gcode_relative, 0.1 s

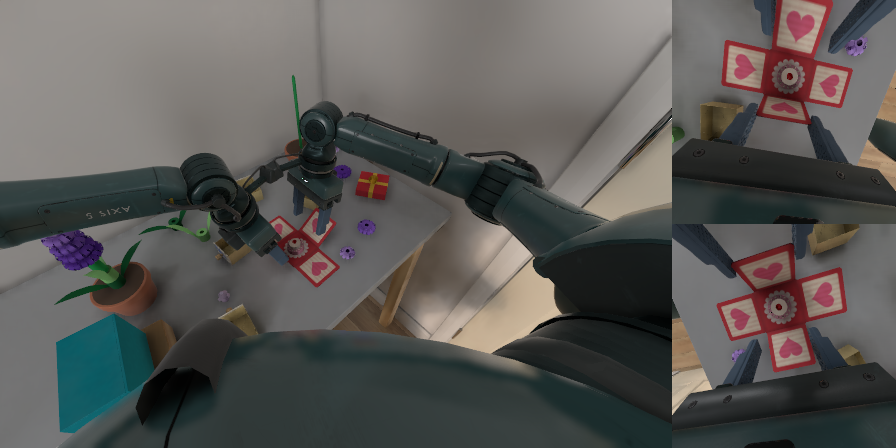R 482 -125 827, -8 21 -98, 94 35 0, 66. L 445 -30 825, 10 -25 -96, -93 -36 0, 69. Base. Camera 101 -29 1272, 60 -25 -77, -38 -92 0

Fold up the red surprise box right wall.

T1 G91 G1 X5.6 Y-11.7 Z3.3 A-3.1 B-0.9 C0.5 S79.6
T2 G91 G1 X-1.8 Y3.7 Z-2.4 A1.5 B0.9 C-0.1 S67.4
